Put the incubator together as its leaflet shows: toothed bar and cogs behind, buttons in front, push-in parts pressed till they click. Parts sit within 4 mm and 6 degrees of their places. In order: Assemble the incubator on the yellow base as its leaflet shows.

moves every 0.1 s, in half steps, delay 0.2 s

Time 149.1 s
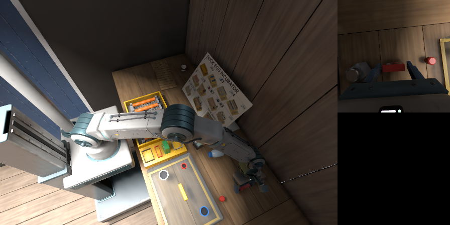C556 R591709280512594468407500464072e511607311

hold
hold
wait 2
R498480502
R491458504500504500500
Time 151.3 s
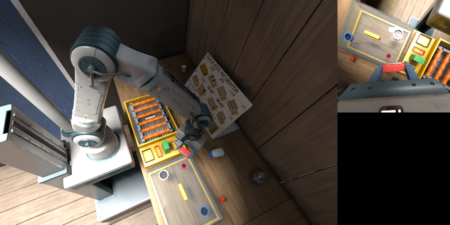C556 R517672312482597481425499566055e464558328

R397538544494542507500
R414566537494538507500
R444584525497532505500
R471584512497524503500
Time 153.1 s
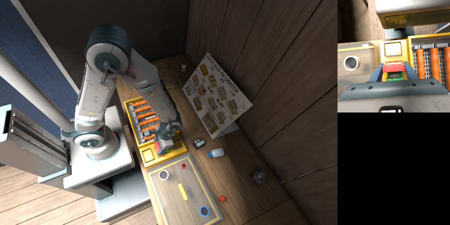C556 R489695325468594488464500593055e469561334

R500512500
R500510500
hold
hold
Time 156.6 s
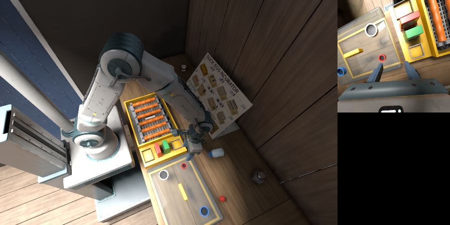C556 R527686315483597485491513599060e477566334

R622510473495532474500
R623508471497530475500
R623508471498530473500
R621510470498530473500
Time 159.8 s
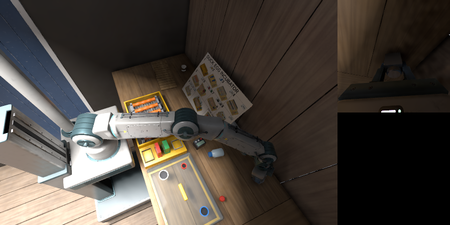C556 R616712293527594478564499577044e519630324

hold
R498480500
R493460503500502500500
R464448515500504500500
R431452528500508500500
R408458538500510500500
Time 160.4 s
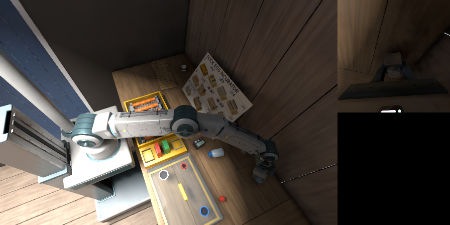C556 R615707293527594478565499576044e518627324

R395468541500514502500e449396567
R388476544500516502500e445410568
R386478545500516502500e442420563
R386478545502516502500
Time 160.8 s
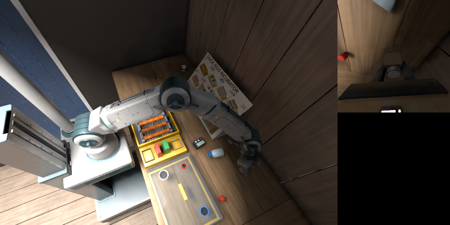C556 R595699301525594476571499570044e509602336

R388478544502518502500
R388478544500518502500
R388478546500518502500
R386478545500518502500
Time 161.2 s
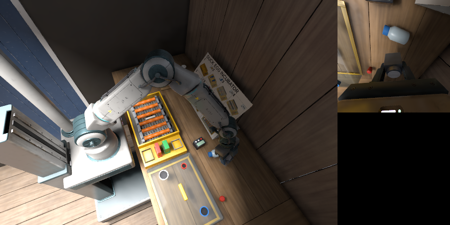C556 R571695311522594474579499561044e496586348

R388478544500518502500
R388478544498518502500
R388478544498518502500
R388482546498516500500
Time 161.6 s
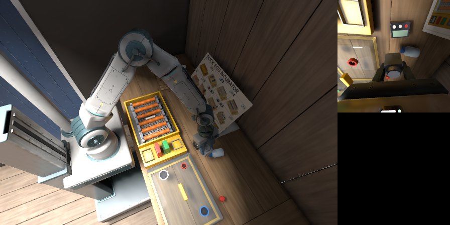C556 R547690321518594472586499550044e480575359

R388488544498514500500
R404510539500512502500
R426536529500510502500
R457544518500508500500
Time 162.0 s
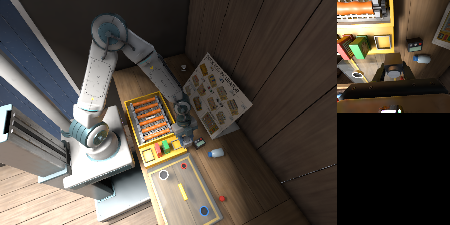C556 R523687331515594469591499541044e461567367

R482538508
R496522501
hold
hold
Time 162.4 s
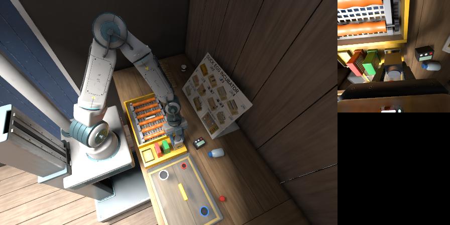C556 R515696334513594468593499536044e459569372

hold
hold
R500500500
R500504500498500500500
R500510500
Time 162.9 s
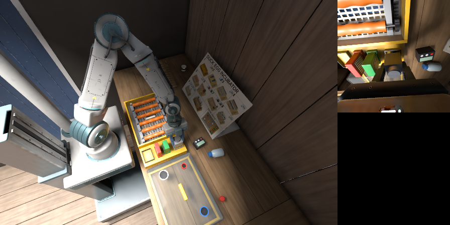C556 R515696334513594468593499536044e460570372

R502512500
R500510498
R500510498
R500510500
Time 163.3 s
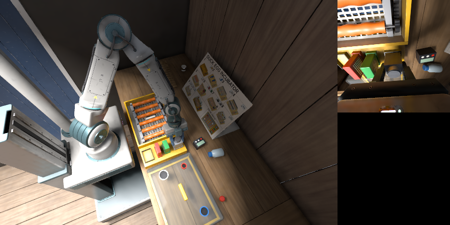C556 R515698334513594468593499536044e461571374

R500508500
hold
hold
R500506500
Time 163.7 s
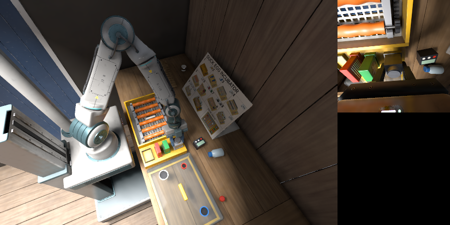C556 R515700334513594468593499536044e463572374

R500514500
R500516500
R500520500
hold
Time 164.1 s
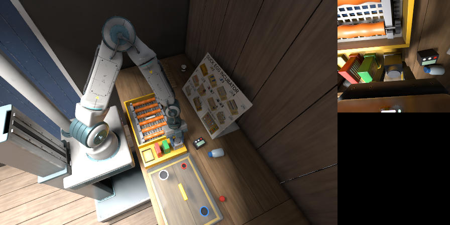C556 R515701334513594468593499536044e464573374

hold
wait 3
R500508500
R500500500
R500496500
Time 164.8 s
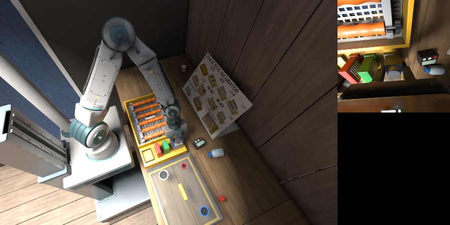C556 R515701334513594468593499536044e464573374

R500498500500500500512
hold
hold
hold
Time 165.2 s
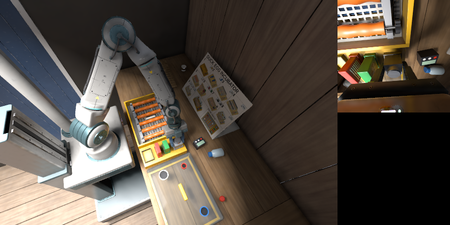C556 R515701334513594468593499536056e464573374

hold
R500484500
R500464500
R502446500503500503500
R508438502511498506500
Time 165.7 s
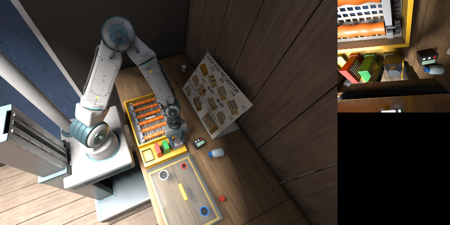C556 R515700334513594468593499536056e463572374

R536454506525496516500e512470433
R563476509540494523519e561496433
R577502514548492526500e594520440
R574520516551490527500e611538438
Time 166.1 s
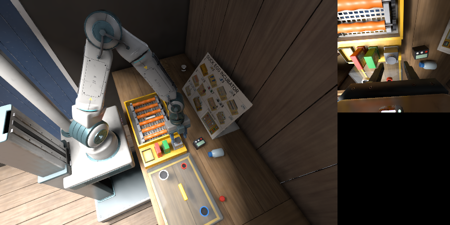C556 R518688334508597477593501538056e459565364

R572532517554490526500e620556434
R572536515556492524500e621572430
R567544514553494521500
R555552512545494518500
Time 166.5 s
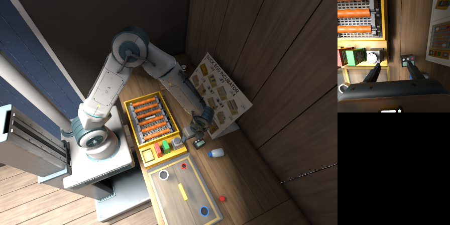C556 R534691338490599513589503545075e480572352

R535548509530496513500
R513538505515500505500
R501522504506500501500
hold
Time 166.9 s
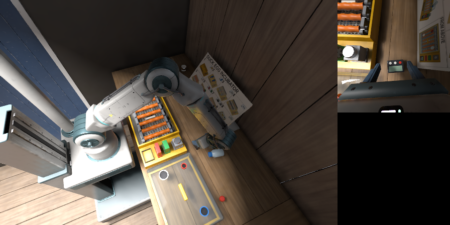C556 R546700340476588541587500550075e500589340

hold
hold
hold
R500524498
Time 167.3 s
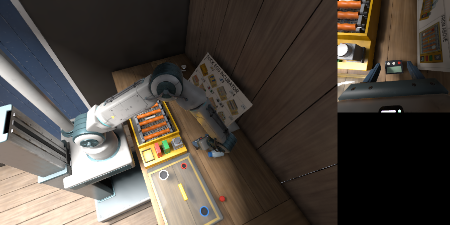C556 R546703340475587544587500550075e502591339

R501548496500502500500
R500550498
R500536500
R500518500
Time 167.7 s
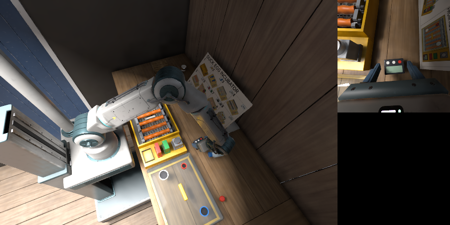C556 R546709340476587544587500549075e504594338

R500506500
hold
R500500500498500500474
hold
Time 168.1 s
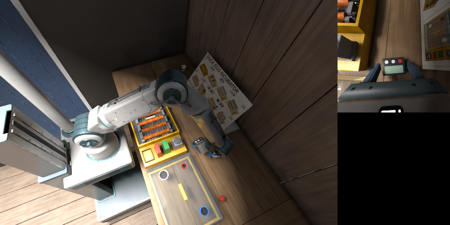C556 R546713340476587544587500549075e506597338

hold
hold
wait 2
R498482500
R493458496498496498500
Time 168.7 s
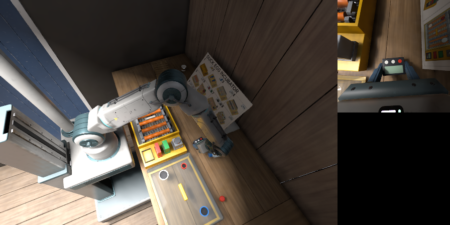C556 R546713340476587543587500549057e506597338

R474428488497482495500
R455406482495470493500
R441398477493462492500
R430402475493454492500
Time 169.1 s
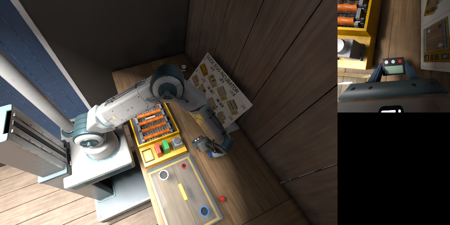C556 R544705339475588541584499554057e502590339

R420412473493448494500
R412422471493446496500
R402434469494444499500
R394448469494442499500
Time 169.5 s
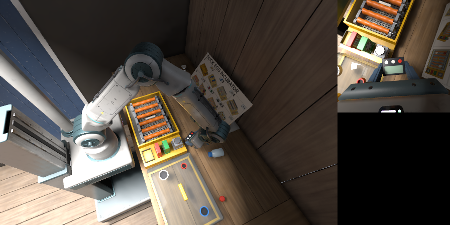C556 R529684334470591528563497578057e485572339

R386466470496440501500
R381480471497440505500
R381500471496444509500
R385520472498446512500
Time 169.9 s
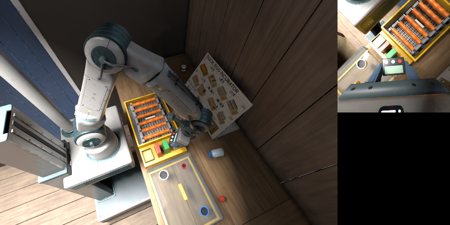C556 R507673327464593510526500597057e465560337

R399548476498448512500
R418572481499454512500e525512526
R448584487500462510500
R473582490500472508500
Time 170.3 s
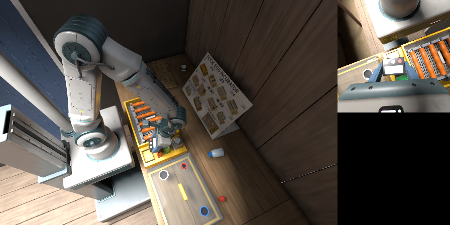C556 R483678322457590492486502599057e455555335

R489560496501484506500
R496538499500492502500
R498518500
hold
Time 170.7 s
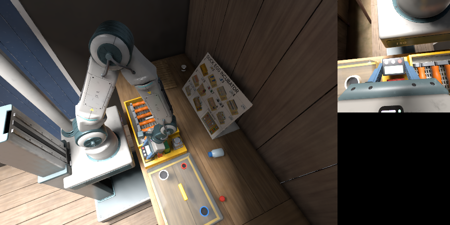C556 R475694320454587483465500594057e469563342

hold
hold
hold
R502502500
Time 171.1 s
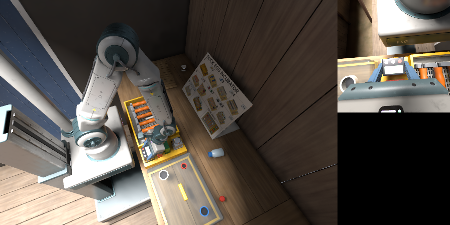C556 R475696320454587482464500593057e471564343

R502506500
R502510498
R500510498
R500510500
R500512500
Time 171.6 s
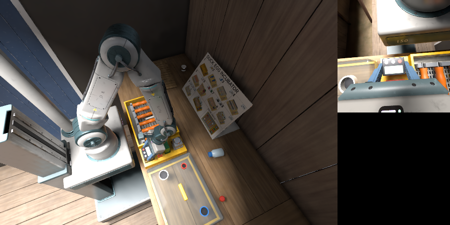C556 R476698320454587482464500593057e473565344

R500512500
R500510500
R500506500
hold
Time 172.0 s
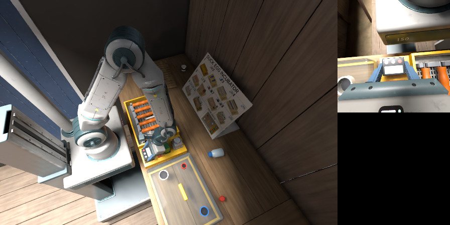C556 R476700319454587482464500593057e475567344

hold
hold
R500508500
R500516500
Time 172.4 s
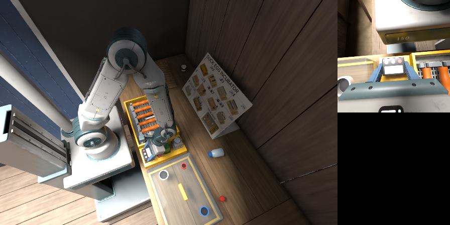C556 R476701319454587482464500593057e476567344

R500518500
R500522500
hold
hold
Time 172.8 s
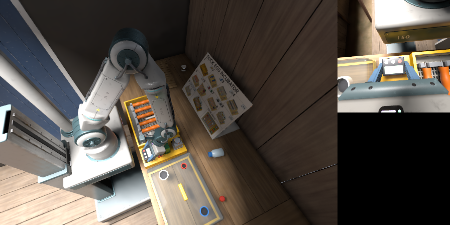C556 R476702319454587482464500593057e478568345

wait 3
R500510500
R500500500
R500496500
R500496500500500500512
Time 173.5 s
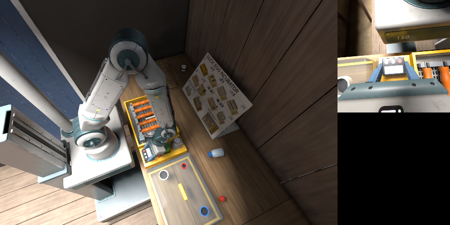C556 R476702319454587482464500593057e477568345

hold
hold
R500500500
hold
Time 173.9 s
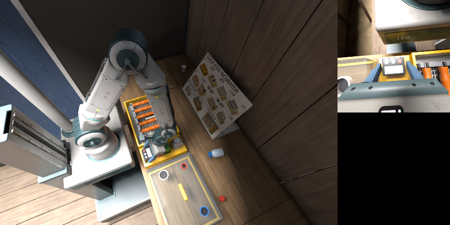C556 R476702320454587482464500593069e477568344

hold
R500484500
R500464498500502500500
R503446495498506498500
R511436488495512493500
R532446466491528484500
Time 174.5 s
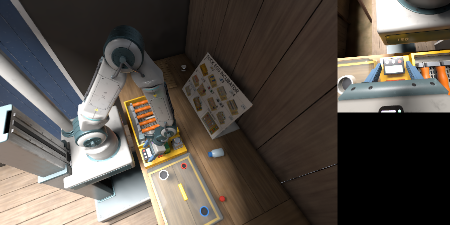C556 R476698319454587482464500593069e473565343

R553464444487544477463
R561482435485554474500
R558490441485556474500
R553494444487554475500
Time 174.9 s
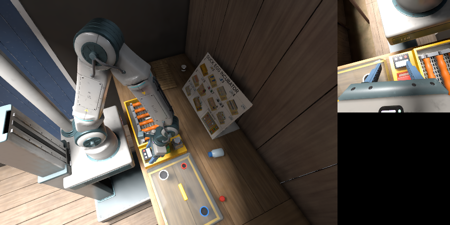C556 R482687313461591486484509598067e463559337

R552494446489554475500
R552494446491556476500
R552494448493558476500
R552494448495556476500
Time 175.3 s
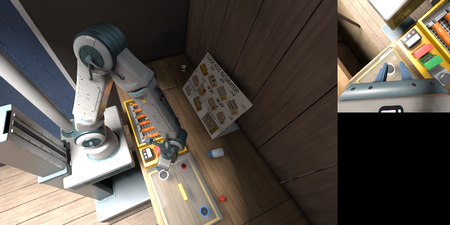C556 R494685300473596490527517595032e464559334

R552494446497556477500
R555494442500558480500
R558496439502558480500
R556506440502552482500
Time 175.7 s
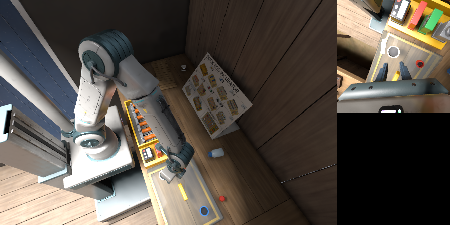C556 R505684288487599495567513573032e468560330

R548518449503542484500
R531526470502526490500
R511526488501512496500
R500516500
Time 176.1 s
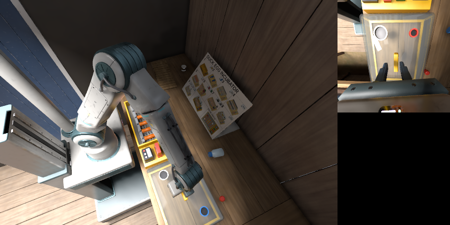C556 R518686275499600500592500540032e478566323

hold
hold
hold
hold
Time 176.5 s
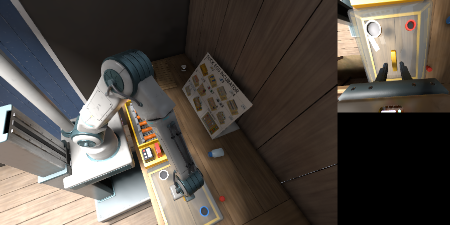C556 R518688274500600500593500538032e479567322

R502522502e516512499
R503544503e529522496
R502546502e528522492
R500532500e518514492
R498516500e509506494
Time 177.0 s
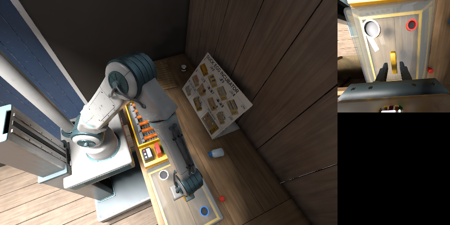C556 R519693275500600500593500538032e482569322

Re502502498
hold
R500500500500500500476
hold
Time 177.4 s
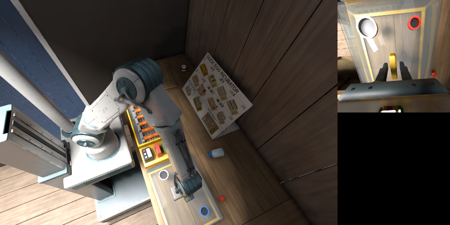C556 R519697275500600500593500538032e485571321

R500500500
hold
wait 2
R500480500
R500456502
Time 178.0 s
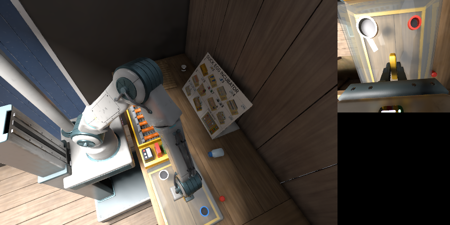C556 R519697275500600500593500538016e485572321

R497420505
R494390511
R491380525
R483386539
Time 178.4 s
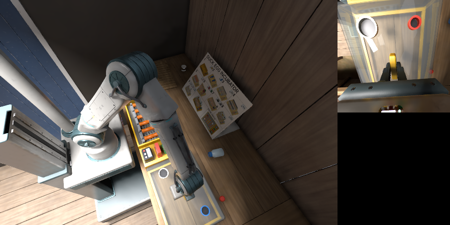C556 R518689275500600500593500538016e480567323

R475398560
R468412575502500500500
R461432590
R456452601502500502500
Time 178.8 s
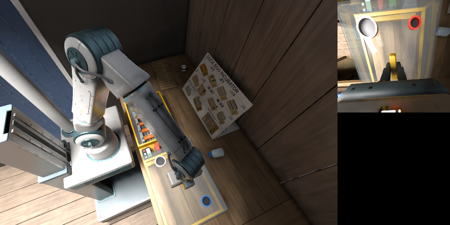C556 R515665284500600500593500538016e459556329

R454470609
R454484611502500500500
R454496613
R451504614
